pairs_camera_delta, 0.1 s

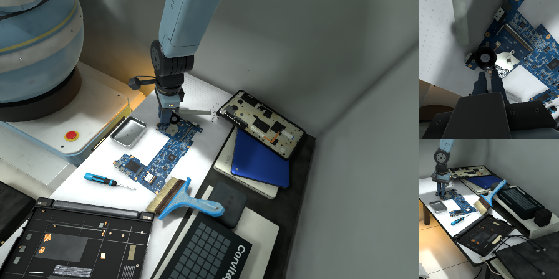R -145 -73 696, -25 55 79, 34 82 -46, 13. Camera 595, 17 -54 -82

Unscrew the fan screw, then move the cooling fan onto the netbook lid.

position x=-1 y=+2 z=+4 rotation rx=+0.0 ry=+0.1 rz=+0.0
